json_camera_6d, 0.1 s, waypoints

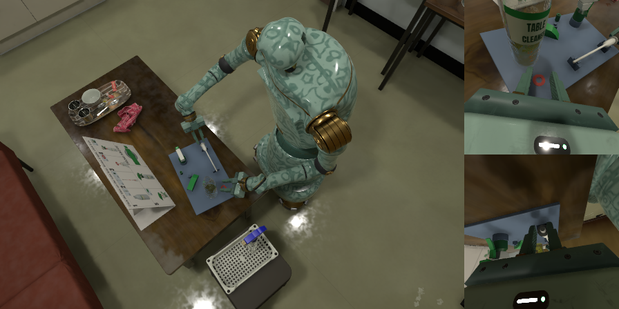R -164 -72 1531, 33 85 42, 89 -43 16, 21. L -40 149 1419, -78 11 62, 23 -87 44, 35. Base. Camera 1866, -4 -45 -89
{"right": {"position": [-0.164, -0.072, 1.531], "rotation": [-0.317, -0.319, 0.893, 0.889, -0.427, 0.164], "gripper": 0.021}, "left": {"position": [-0.040, 0.149, 1.419], "rotation": [-0.586, -0.479, -0.653, 0.227, -0.871, 0.435], "gripper": 0.035}, "base": [0.000, 0.000, 0.000]}

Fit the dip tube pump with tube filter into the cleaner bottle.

{"right": {"position": [-0.160, -0.063, 1.532], "rotation": [-0.318, -0.320, 0.892, 0.890, -0.426, 0.165], "gripper": 0.021}, "left": {"position": [-0.041, 0.157, 1.430], "rotation": [-0.581, -0.480, -0.658, 0.238, -0.873, 0.426], "gripper": 0.035}, "base": [0.000, 0.000, 0.000]}
